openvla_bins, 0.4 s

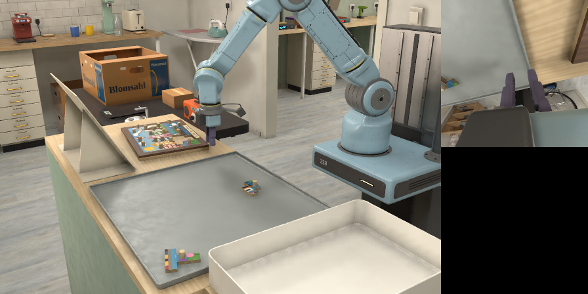R -26 -18 1384, 3 93 36, -38 -33 87, 21. Base. Camera 1417, -2 -93 -36

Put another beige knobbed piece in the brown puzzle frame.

128 128 128 128 128 128 73 129 202 128
